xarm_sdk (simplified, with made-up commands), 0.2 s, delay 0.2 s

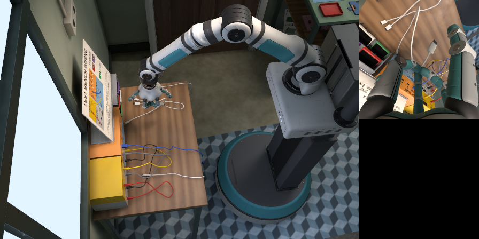R 672 -96 997, 3 0 -100, -2 100 0, 0, tips 0 -6 135, 89 -29 145, 4 6 136, -7 5 135, -95 -31 143. Base. Camera 628 781 2360, -5 -49 -87, -99 11 0
arm.set_servo_cartesian([671.9, -95.5, 997.2, -179.9, 1.5, -179.0])
arm.set_gripper_position(0)
arm.move_thumb(0.0, -6.0, 134.8)
arm.move_index(89.5, -29.3, 145.1)
arm.move_middle(4.3, 5.7, 135.8)
arm.move_ring(-6.6, 4.6, 135.4)
arm.move_little(-95.4, -31.1, 142.7)
base.move(0.0, 0.0, 0.0)

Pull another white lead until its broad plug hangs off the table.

arm.set_servo_cartesian([582.6, -80.3, 922.4, -179.8, 0.2, -179.0])
arm.set_gripper_position(13)
arm.move_thumb(0.0, 9.8, 119.9)
arm.move_index(90.0, -28.9, 145.2)
arm.move_middle(-5.6, -7.7, 122.4)
arm.move_ring(5.5, -6.9, 122.3)
arm.move_little(-95.1, -30.9, 142.9)
